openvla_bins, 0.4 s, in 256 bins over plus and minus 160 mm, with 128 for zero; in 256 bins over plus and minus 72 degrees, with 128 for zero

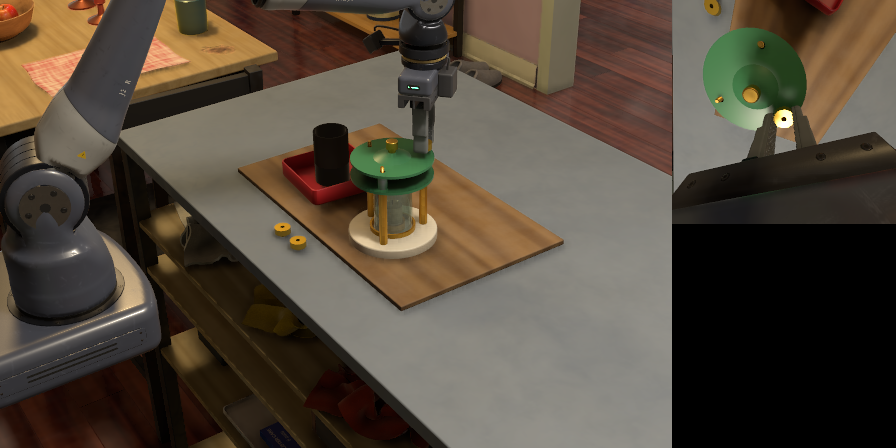R 128 -123 1485, 4 86 52, 32 -50 80, 23. Base. Camera 842, -4 -85 -52

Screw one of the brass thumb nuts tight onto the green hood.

128 128 129 131 192 166 0 128 128 128
